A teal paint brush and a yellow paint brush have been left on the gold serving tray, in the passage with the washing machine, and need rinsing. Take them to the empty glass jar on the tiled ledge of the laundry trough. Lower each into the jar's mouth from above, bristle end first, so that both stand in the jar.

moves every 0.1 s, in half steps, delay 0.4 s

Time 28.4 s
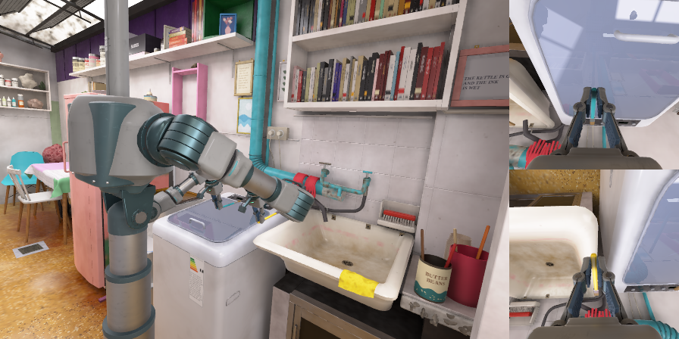C510 R520598511523592532420499560009e540551417 L468598549523592531420499560009e404586483

B501443501
B501445501
B500448501
B500452501
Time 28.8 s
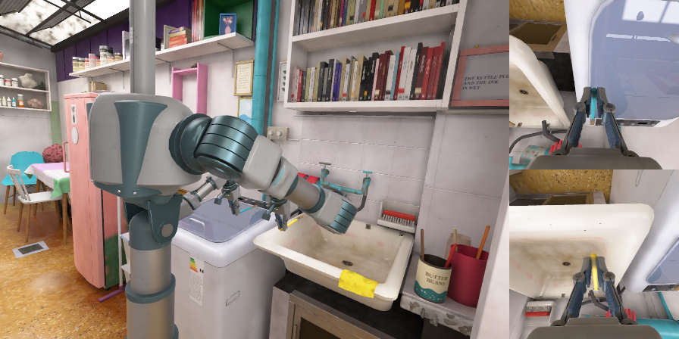C510 R542598494523592532420499559009e562551401 L490598532523592532420499560009e426586467

B500455501
B500458500
B500461500
B500464501
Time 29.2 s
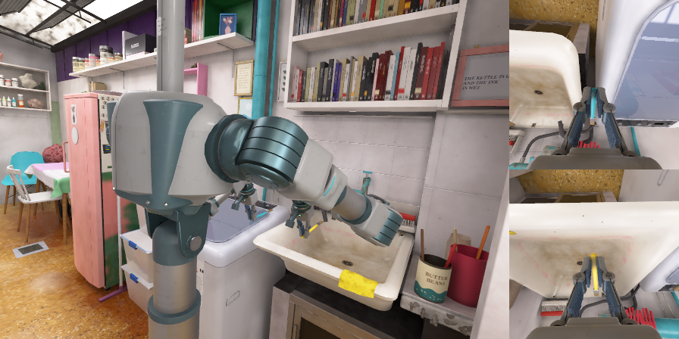C510 R561598480523592532419499559009e581551388 L509598519523592532419499559009e445586453

B500468501
B500472501
B500476500
B500479500
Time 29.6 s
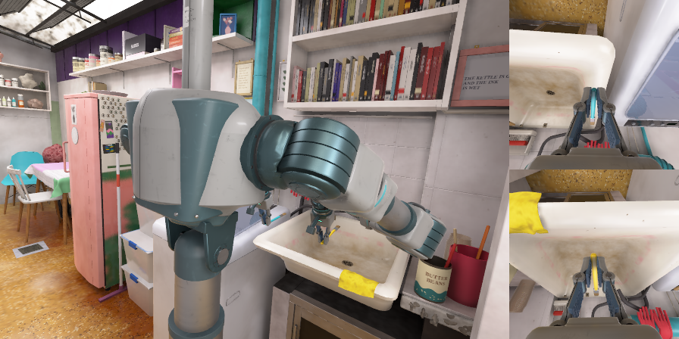C510 R575598470523592532419499559009e595551378 L523598508523592532419499559009e459586443

B500483500
B500487500
B500491500
B500495501
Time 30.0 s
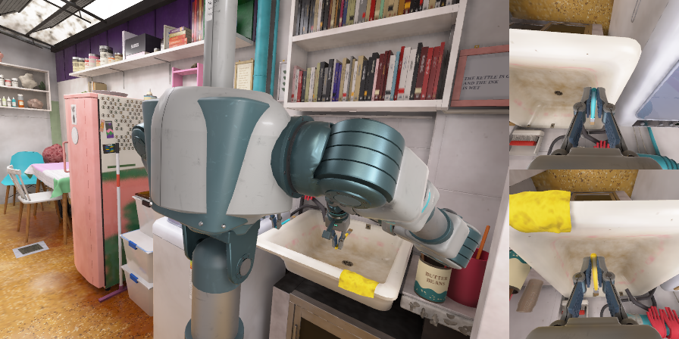C510 R585598463523592532419499559009e604551371 L533598501523592532419499559009e468586436

hold
hold
hold
hold
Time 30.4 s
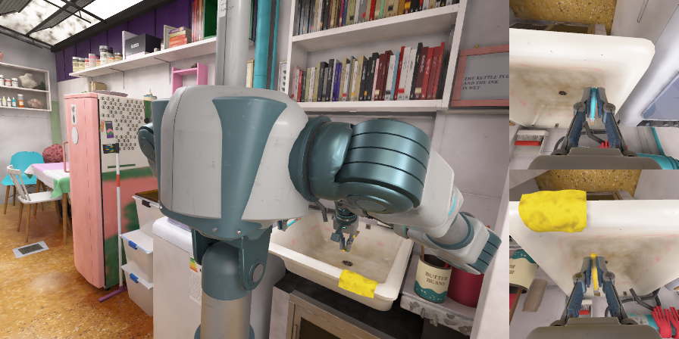C510 R589598460523592532419499559009e607551369 L537598498522592532419499559009e471586434

hold
hold
R508496506508502506500 L498494499505506505500
R518496518517504516500 L494490500512514511500
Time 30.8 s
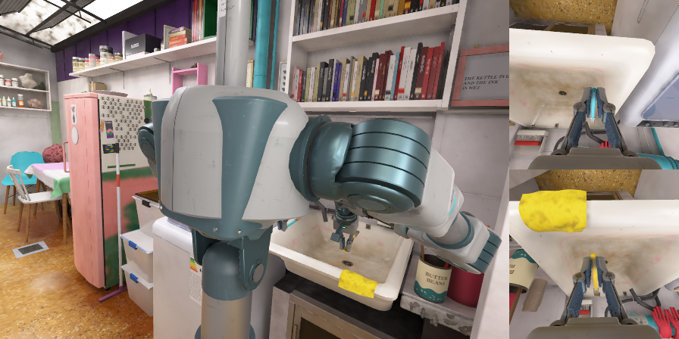C510 R589598460523592532419500559009e607551369 L536598498523592532419500559009e471586434

R530496527530508525500 L493484498518524518500
R541492534540510532500 L491480498523532523500
R543486534546512537500 L490476501529536527500
R542482530548512538500 L492474502529540529500
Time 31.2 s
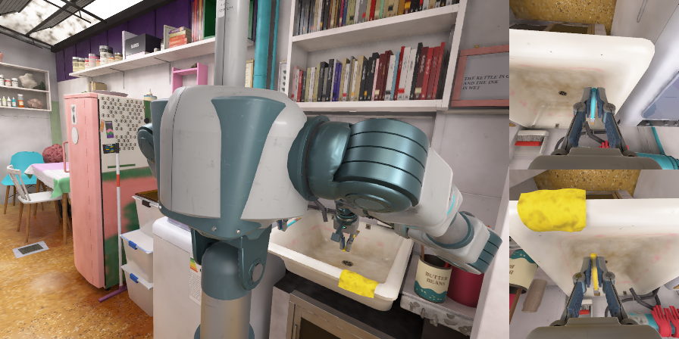C510 R590598461520591535420494560009e608551367 L536598498521592534421496561009e470586435

R536478525549514540500 L493472504529540529500
R532472518549514542500 L493470506529538529500
R527470513547516541500 L495470505529538529500
R521470509545518541500 L495468505529540529500
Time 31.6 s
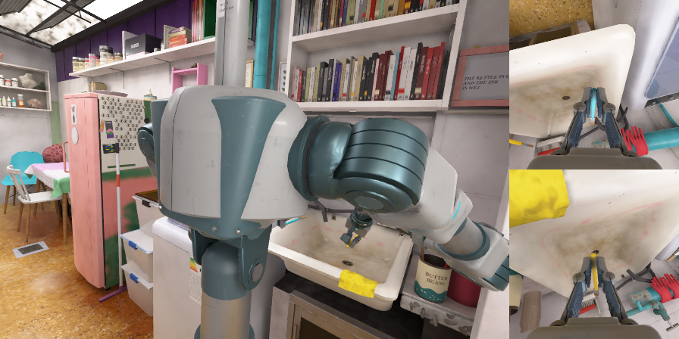C510 R599597469502580559431458559009e610556356 L535594498514587547442469575009e464585440

R516470506544520544500e477538471 L495466505527540530500
R513468502544522544500 L497466505527538530500
R511468503541524542500 L499466504529538529500
R511468501537526543500 L499466504529540529500
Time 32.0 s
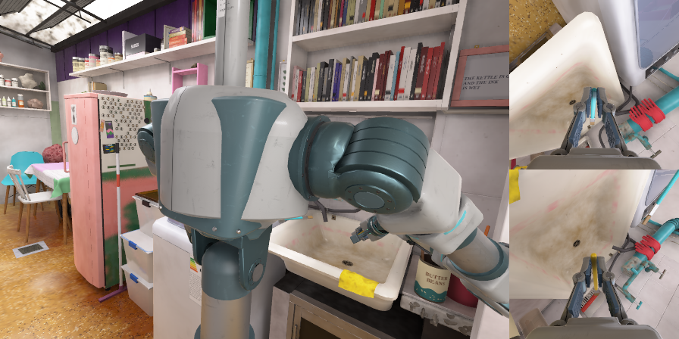C510 R605592473488553584456422544009e609561346 L534588499511578562476442578009e458582448

R513470501536528546500 L501464504527540530500
R513470501534530546500 L503464503527538530500
R515472500530532546500e460536505 L502464501527538530500
R515472500527532544500e480516510 L502466501527540530500
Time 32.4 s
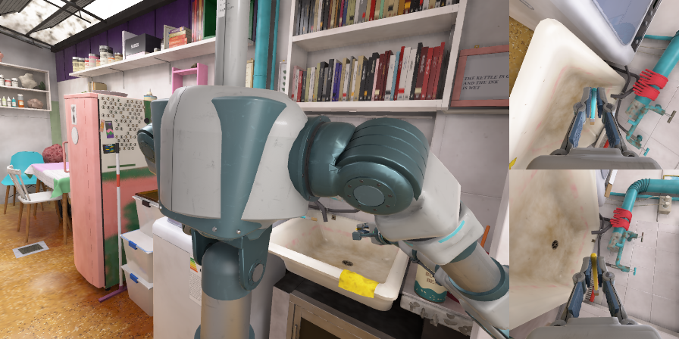C510 R609586474491521597491403521009e603569341 L534581500514566574514424564009e451577456

R519470501525534545500e485510515 L504468499525540530500
R521470500525536545500e479514521 L504466499525540530500
R524472497521536546500 L505466496527540530500
R526472497519538546500 L505470495525540530500
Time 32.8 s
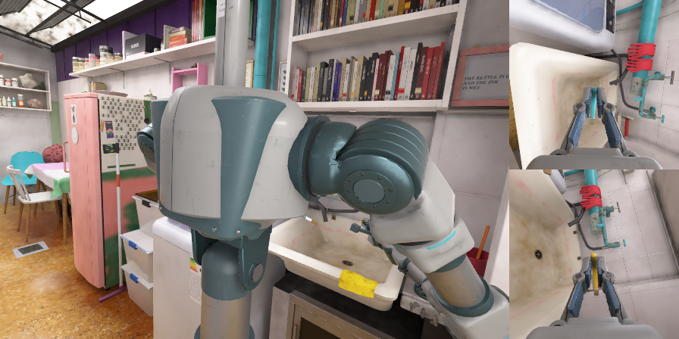C510 R613580475510498599528404495009e597575341 L535574501524553581548421538009e445570463

R527472494517538547500 L504470493525540530500
R529468492516538548500 L502470493525540530500
R528464490514538548500 L502474491525540530500
R528458488512538549500 L504474491523540531500
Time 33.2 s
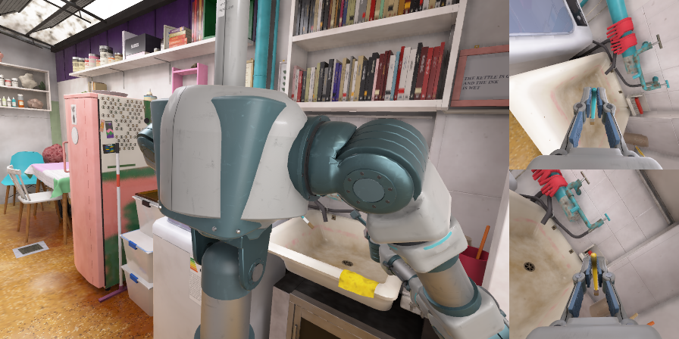C510 R619575475539490592554422468009e592578345 L536567500537544582573431504009e438562469

R526454482510536551500 L501476489524542533500
R527446478510536551500 L501478487522542533500
R525438470508534552500 L498480486521542531500
R521432465506530552500e500472560 L496480487519542530500
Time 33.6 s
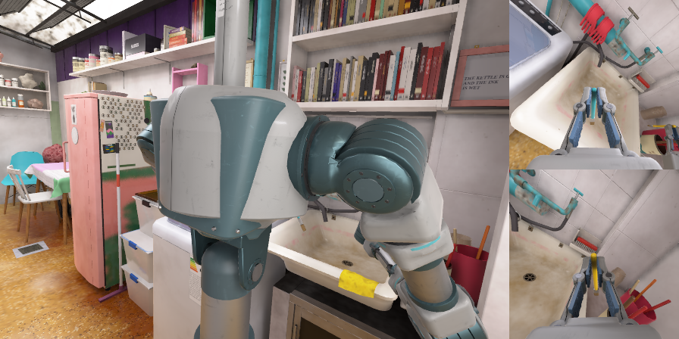C510 R625569473565501576566450444009e587580353 L537562499552539576582453468009e431553474

R517434464505524548500 L496484487516538527500
R513442465505518540500 L497488488514530521500
R509456473506512527500 L498490492510522514500
R507468479502508516500 L498492492505514509500
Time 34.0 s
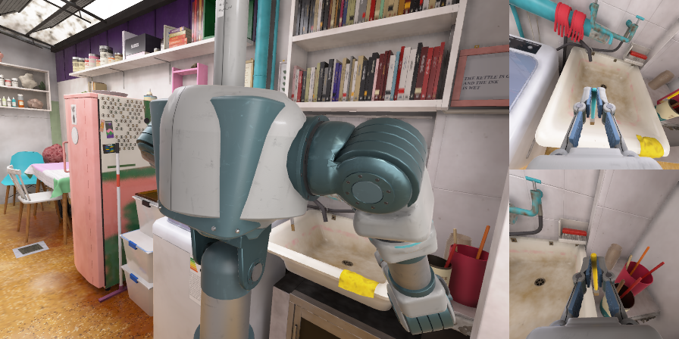C510 R631558468577526558563480425009e585577365 L537558496564541565575482437009e423542477

R503480489502504508500 L498494494502506506500
hold
hold
hold
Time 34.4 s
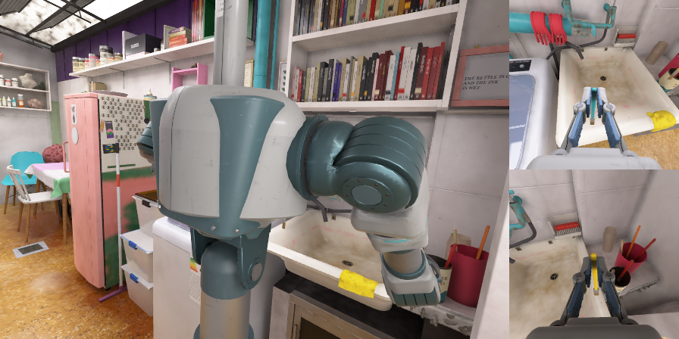C510 R633547462574544550557499418009e585572372 L536557495571545555562498422009e419536478

hold
hold
R502496493
R504496493
hold
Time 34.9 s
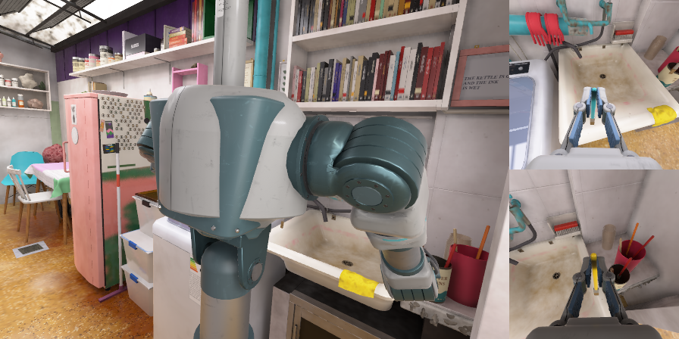C510 R633546462574545550556500417009e585572372 L536556495570546554561500421009e419535478

hold
hold
B503501500
B511502500
B523503500
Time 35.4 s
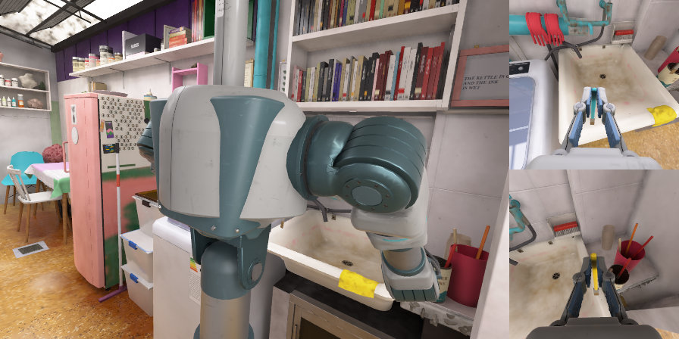C510 R634546461574545550556500417009e586572372 L536556495570546554561500421009e419535478

B535505500
B546506500
B554507500
B559508500
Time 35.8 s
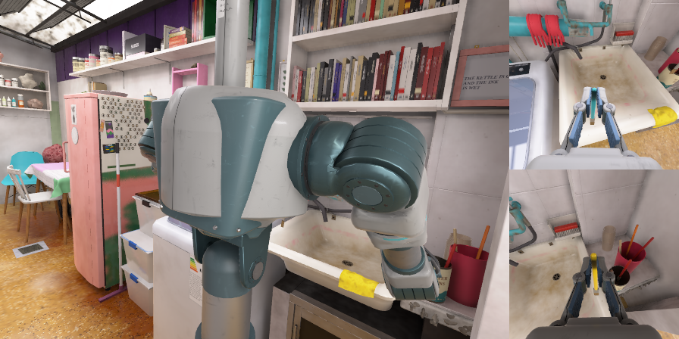C510 R635545464574545550556501417009e588572376 L538556498571546554561500421009e421535482

B562509499
B562509499
B560508500
L499496496 B555507500
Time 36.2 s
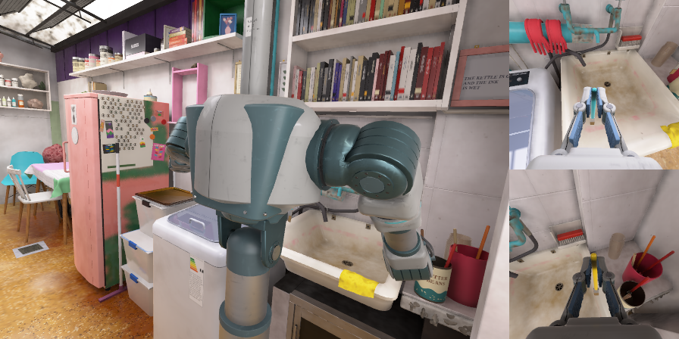C510 R647546486574546550556500417009e599572397 L550557519570546554561500421009e432535503

B548506500
R499494490500500500500 B539505500
L499492488502500499500 B528504500
B515503500
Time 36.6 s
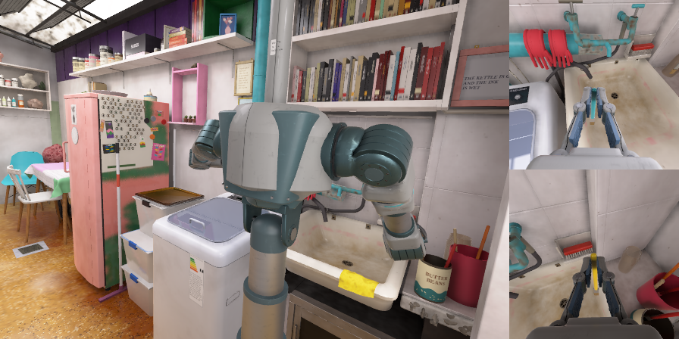C510 R660546510574546550556500417009e612572420 L562557544571546554561499421009e445535526

hold
hold
L498494492
hold
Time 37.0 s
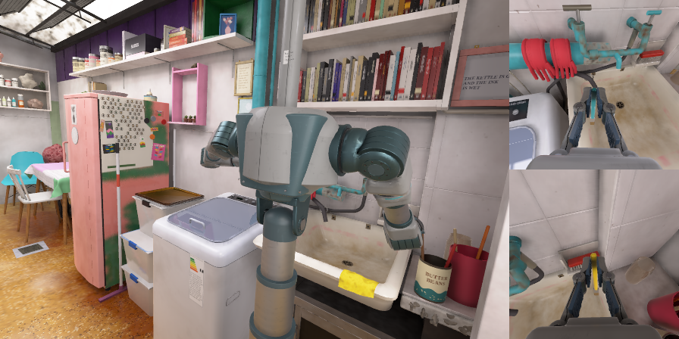C510 R666547521574546549556500417009e618572431 L569557555570546554561500421009e451535538

hold
hold
hold
hold
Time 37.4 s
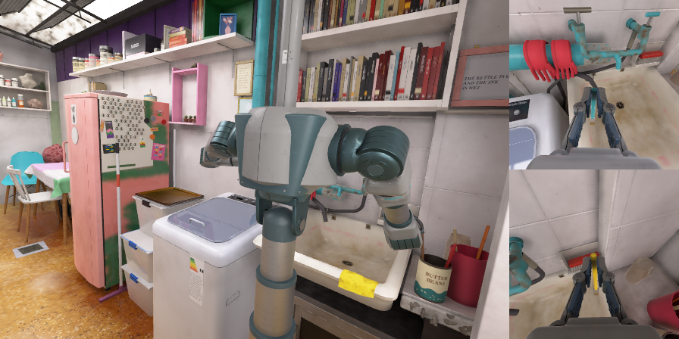C510 R665546520574546550556500417009e618572431 L568556554571546554561500421009e451535538

hold
hold
R518494491503508497500
R539490483505518495500
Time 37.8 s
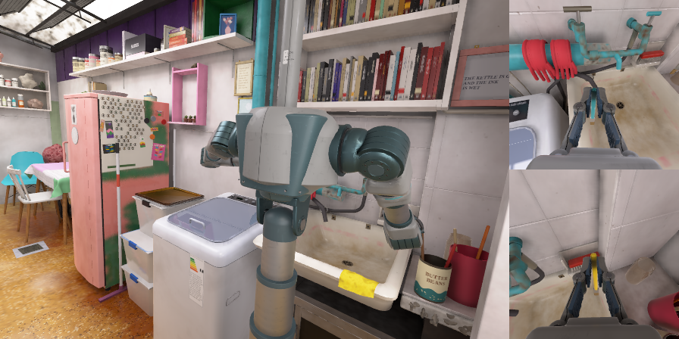C510 R665546520574546550556500417009e618572431 L568556554571546554561500421009e451535538

R563484472507530494500
R581480463508542492500
R591480455506548492500
R594480450502552493500
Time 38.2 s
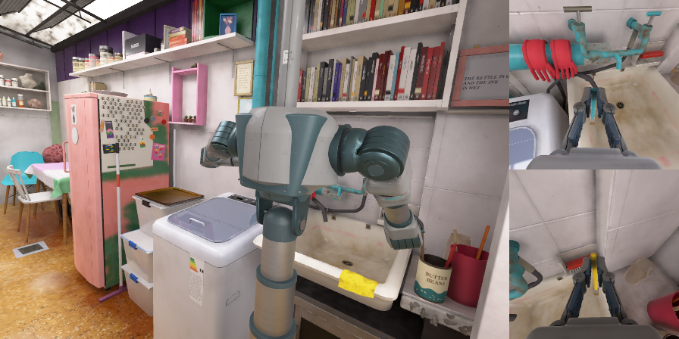C510 R669545519578543545550500414009e618572431 L568556554571546554561500421009e451535538

R592480445499552496500
R591480441498552501500
R588480438497550503500
R584480437498546507500
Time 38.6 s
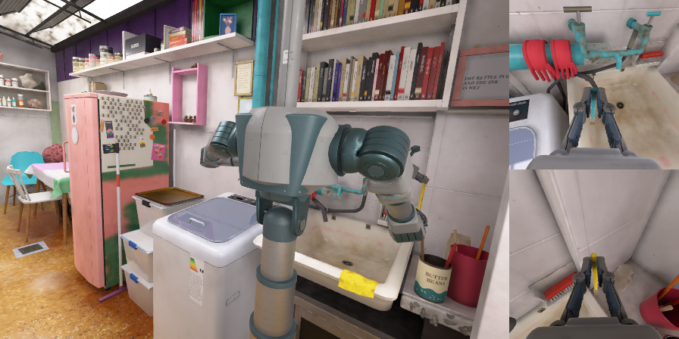C510 R689541511591537517518502402009e622565436 L568556554571546554561500421009e451535538

R571484442500538508500
R557490451503528510500
R537494462502518508500
R522496475502510506500
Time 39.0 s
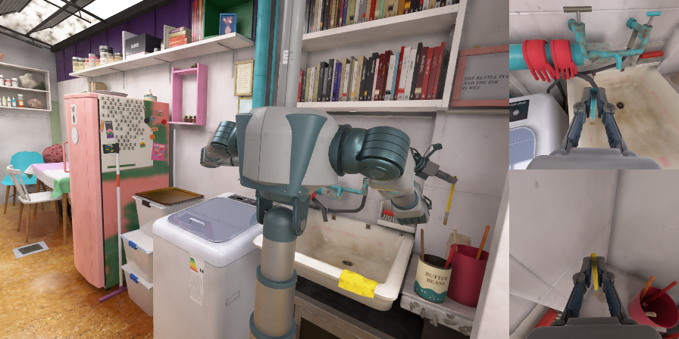C510 R709538498590539482480500402009e629552442 L568556554571546554561500421009e451535538

R509498487
R502496493501502502500
R499496496
hold
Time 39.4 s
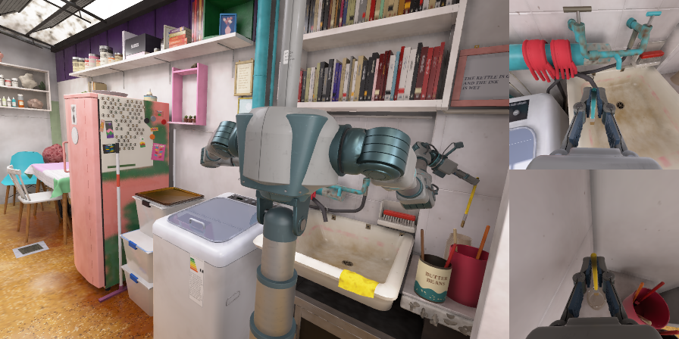C510 R718537491584545469465500406009e632543444 L568556554571546554561500421009e451535538

hold
hold
hold
R497498497
